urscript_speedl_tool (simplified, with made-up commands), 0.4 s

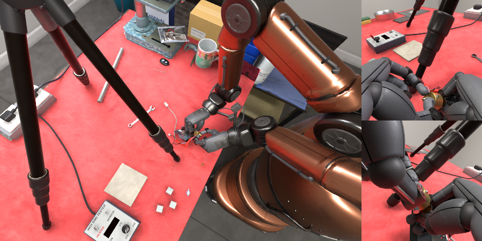R 81 652 225, -13 79 -60, -95 -28 -17, 0, tips 12 46 100, 18 33 101, 4 28 97, -8 37 47. L 100 606 217, -47 73 50, 74 1 68, 3, tips 16 -26 91, 16 -44 92, 6 -38 52, -9 -36 47. Camera 1466, 6 91 41, 100 -6 0

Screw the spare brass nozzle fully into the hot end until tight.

right: speedl(in_tool([0.000, 0.000, 0.000, 0.00, 0.00, 0.00]), a=5)
right: rq_move(255)
right: set_thumb([0.002, 0.007, -0.007])
right: set_index([0.004, 0.009, 0.009])
right: set_middle([0.000, 0.000, 0.000])
right: set_ring([0.000, 0.000, 0.000])
left: speedl(in_tool([0.003, -0.005, 0.000, 0.03, -0.01, 1.04]), a=5)
left: rq_move(255)
left: set_thumb([0.000, 0.000, 0.000])
left: set_index([0.000, 0.000, 0.000])
left: set_middle([0.000, 0.000, 0.000])
left: set_ring([0.000, 0.000, 0.000])
